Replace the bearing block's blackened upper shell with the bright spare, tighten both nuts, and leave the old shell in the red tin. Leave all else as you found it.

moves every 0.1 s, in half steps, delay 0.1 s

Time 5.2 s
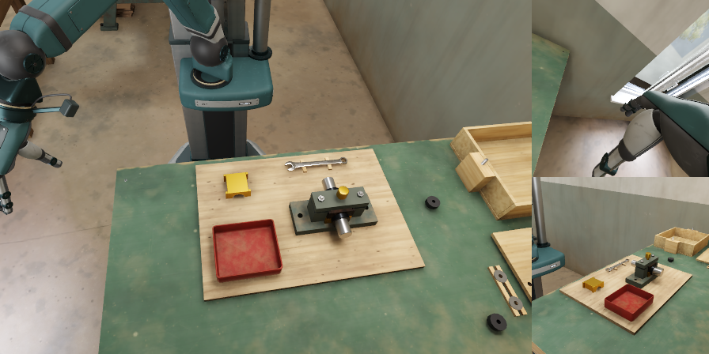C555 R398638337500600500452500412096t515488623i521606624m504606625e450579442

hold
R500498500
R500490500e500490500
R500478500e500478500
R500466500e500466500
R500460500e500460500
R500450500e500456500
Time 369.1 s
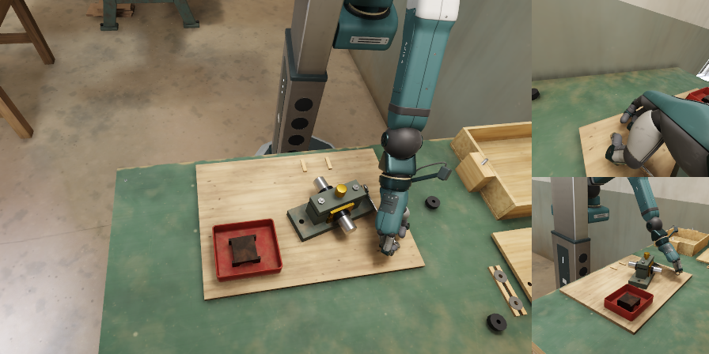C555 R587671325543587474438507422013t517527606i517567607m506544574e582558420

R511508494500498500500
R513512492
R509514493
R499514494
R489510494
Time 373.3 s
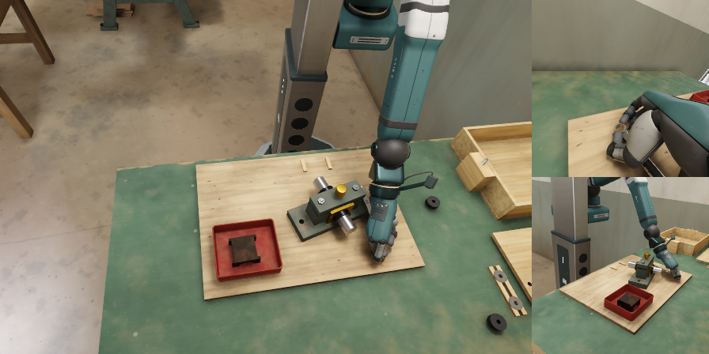C555 R583678323539588473441501419008t518531606i518563608m506544567e581564417

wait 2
R502496500496500501500m500501498
R502490500492498501500
R508486501491494505500
R514488504495492507500
R516492504499488510500
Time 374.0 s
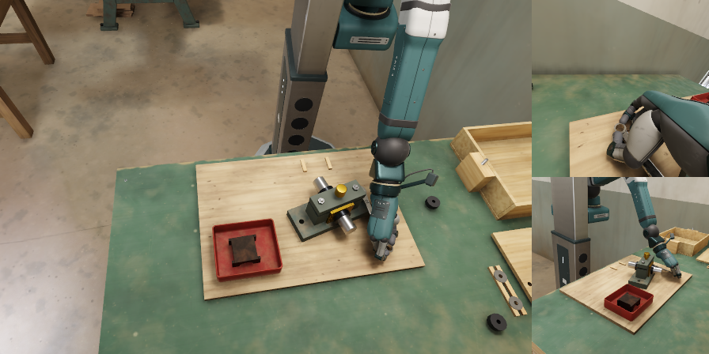C555 R584677323538587470443496418008t518531606i518563608m506545563e581563417

R517494507500488510500t500505498i501494497
R517494507502488510500t500503499i501496498
R517494507503488509500t500502499i500497499
R517496507502488510500m500500501
R517498509502488510500
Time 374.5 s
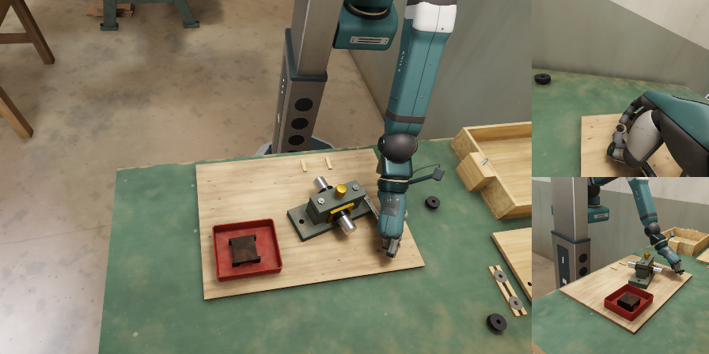C555 R588675325533591473452492413008t517531606i518563608m506545563e583561418

R515498508502488510500t500503499i501496499m500500502
R515498508503488509500t500503499
R515498508503488509500t500503499i500497499m501500500
R513498508503490509500t500503501i500496501m500499510
hold
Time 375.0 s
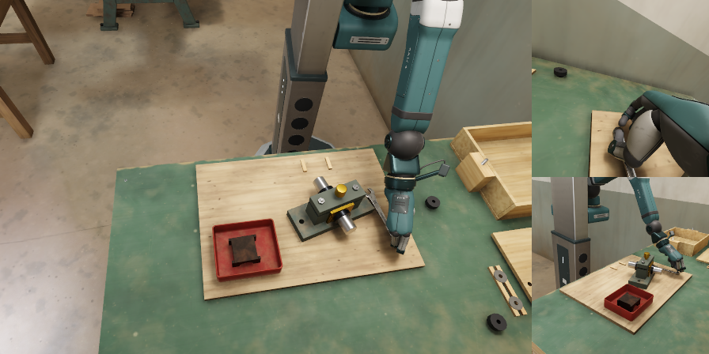C555 R591675327527594479462490408002t517534605i519559607m506545565e585559419

Rt500502501i500497501
R500500500t500502500i500496500
Rt500503500i501495500
hold
R500488500t500503501
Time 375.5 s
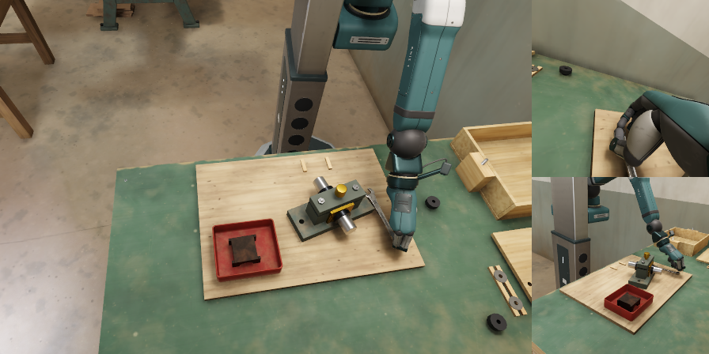C555 R592675328526594480465490407000t518538606i519553608m506544574e585559419

R500472500t500504500
R498464502497496504500t500504500
R498468502495492509500t500501499i500498499m500500499
R498478502494488511500t500501498i500497498m500500497
R498486502494488513500
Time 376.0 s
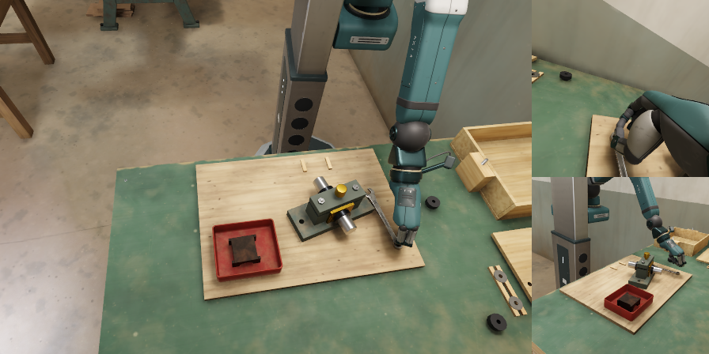C555 R592669328524595479468487406000t517540607i519552608m506544574e585555422

R498490502492488513500m500500497
R498492502492488515500m500500497
R498492502492488515500m500500497
R496492501492488515500
R496490501492488515500
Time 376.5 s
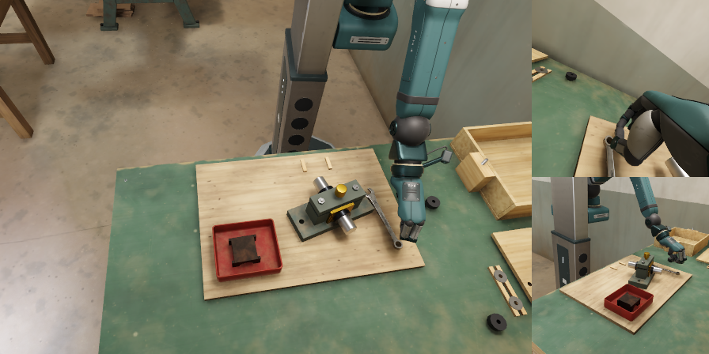C555 R591666328514596475480478405000t517540606i519551608m506544570e585553423

R498492502492490515500m500500499
R498492502492490513500
R498492502494490515500
R498492502494490515500
R498494502494492513500
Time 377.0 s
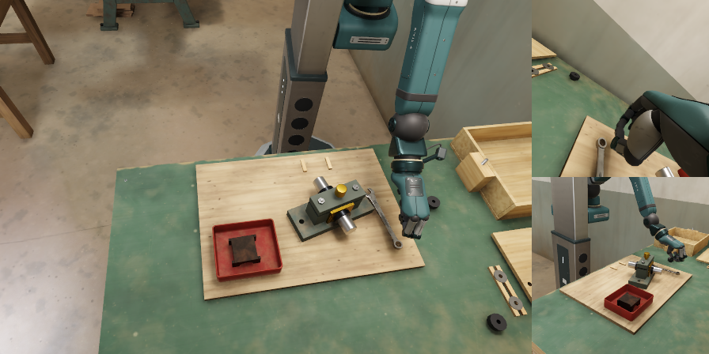C555 R589664328505595469493469405000t517540606i519551608m507544568e585551424

R498496502495494509500
hold
hold
hold
Rt505503500i499504503m500499501
Rt523513501i497524512m499500520
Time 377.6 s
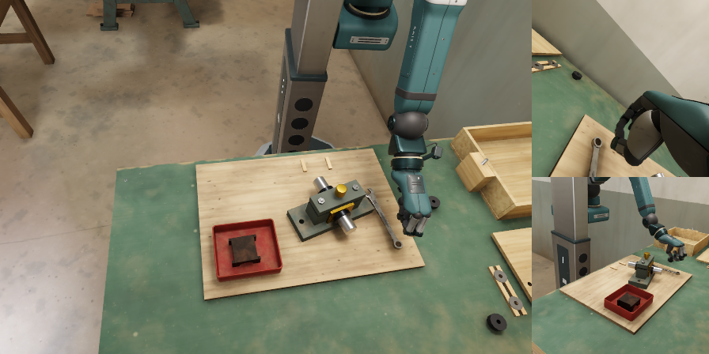C555 R589663329500594466500466406000t517540606i519551608m507544568e585551424

Rt539527494i500562509m497528552
Rt541540483i503577495m495582550
Rt524547472i508564481m497604518
Rt504541471i508532482m501580489
Rt495526480i506512489
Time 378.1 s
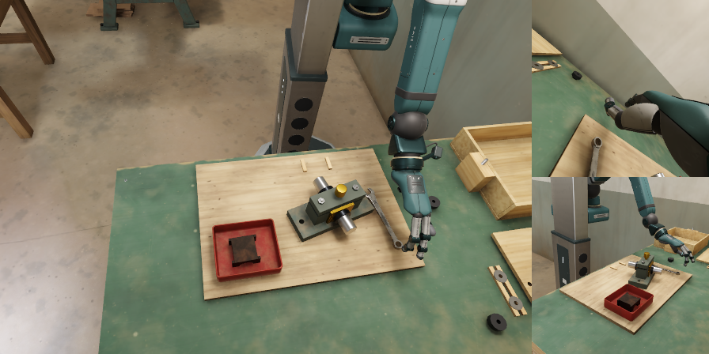C555 R589663329500594466500466406029t565576594i520628611m502612627e585551424

Rt495510491i502502499m502509492
Rt497493505i494477517m500479511
Rt491476513i490443527m499431513
Rt480463513i493420521m501403481
Rt468455501i498435508m502422454
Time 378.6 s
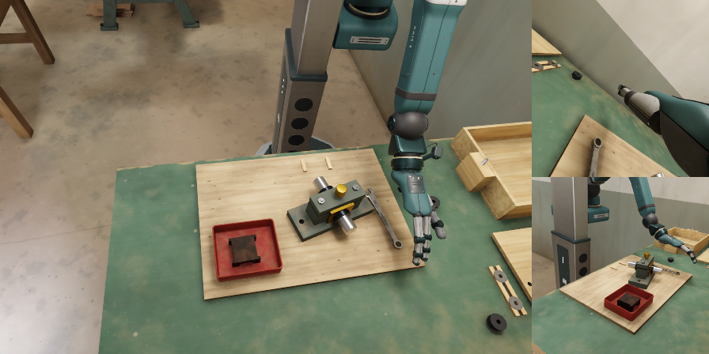C555 R589663329500594466500466406011t558593582i519617618m504622622e585551424

Rt472466495i500460498m503463453
Rt482478494i500486498
Rt492491498i500497499
Rt496497497i501497499
R502510500502500500500t497497498i501496499
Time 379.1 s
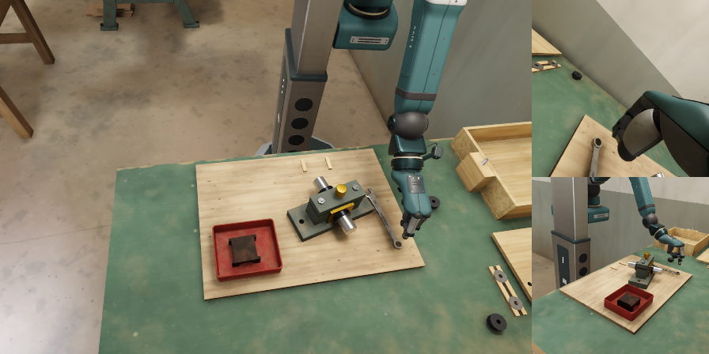C555 R589663329500594466500466406000t524547583i517552626m506544575e585551424

R504526501504500501500
R504538501504500499500i500496499
R504542503504500499500
R502538502i500499500
R502532500
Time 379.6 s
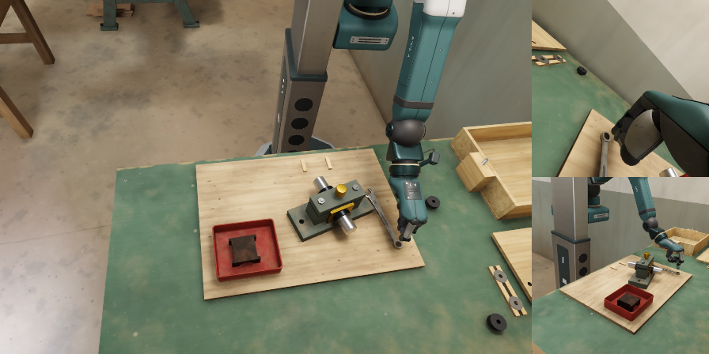C555 R589670329500595468500468405000t521544581i517548625m506544575e586555421

R500522500
hold
R500506502502500500500
hold
R500506502i499502501
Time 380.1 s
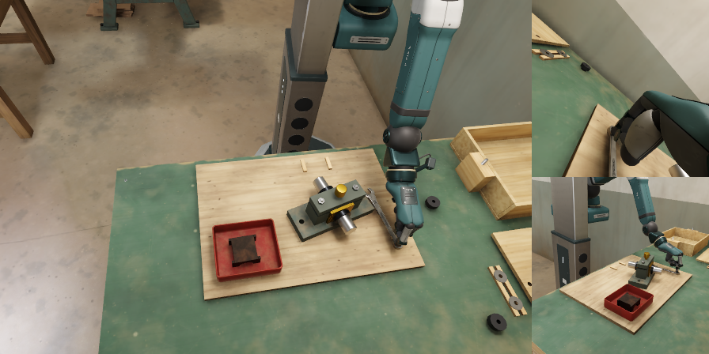C555 R590674329500595468500468405000t521544581i518547624m506544575e586558420

hold
R500504502
R500498502
R498496498
R498496490
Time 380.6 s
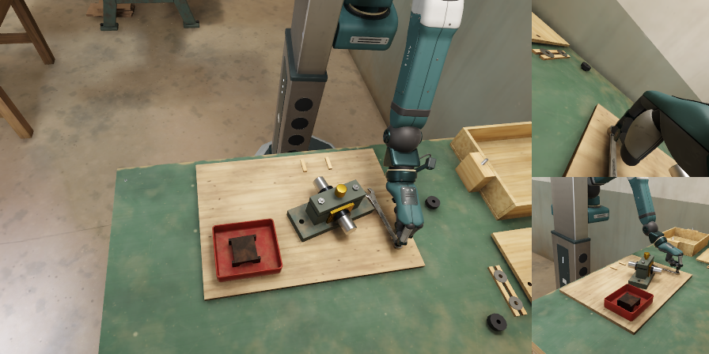C555 R590673329500595469500469405000t521544581i517550625m506544575e586558420

R498500486i500499500
R500504490i500499500
R500506498i500499500
R500506502
hold
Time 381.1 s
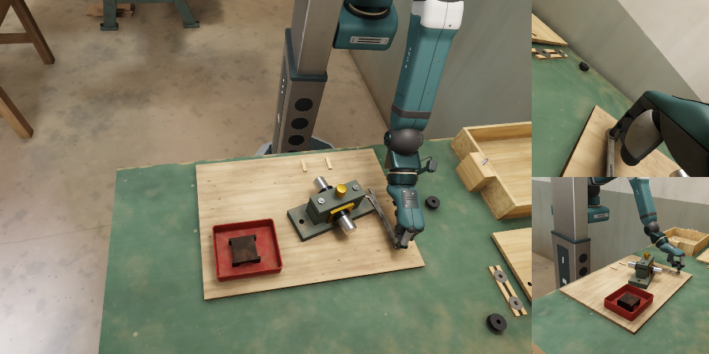C555 R589673327500595469500469405000t521544581i517548625m506544575e586559419

Ri500499500
hold
hold
R500502500
R500498502
R501498504
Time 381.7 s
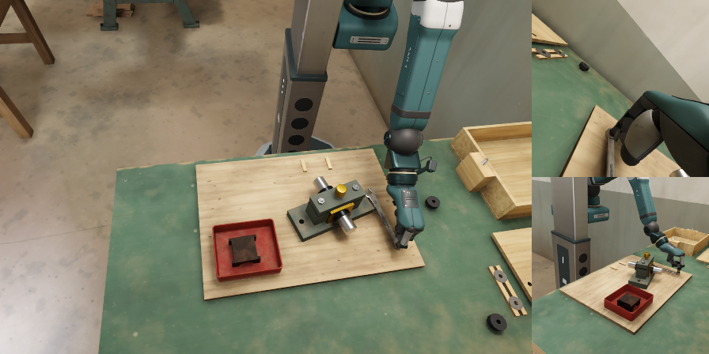C555 R589673327500595469500469405000t521544581i517548625m506544575e586559419

R501500506
R501504504
R500508502
hold
hold
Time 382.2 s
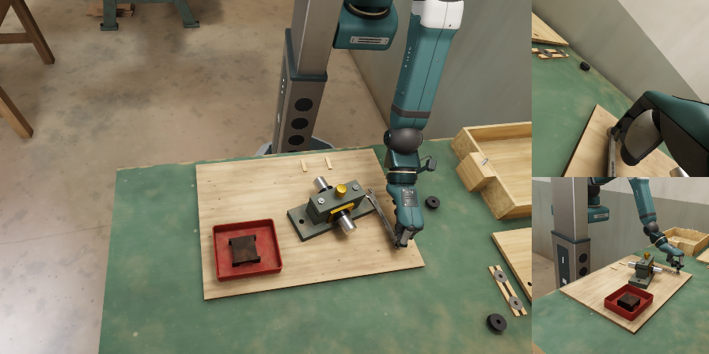C555 R589674328500595469500469405000t521544581i517548624m506544575e586559419

hold
R510500503500498500500
R521500509500496500500
R526500512500494500500
R528498514
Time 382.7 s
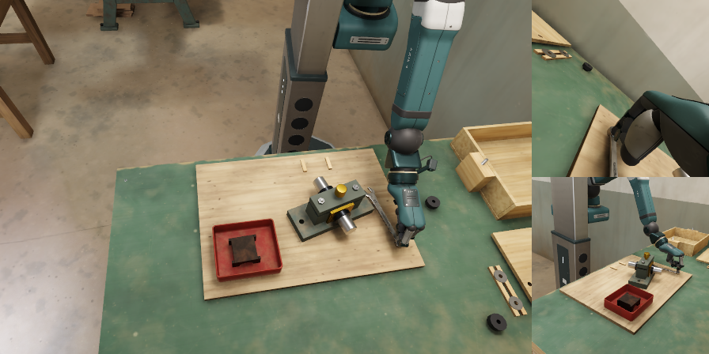C555 R591674328500595469501469405000t521544581i517548624m506544575e587559419

R528500516500496500500
R523500520500496500500
R516500525
R508500529500498500500
R503500531
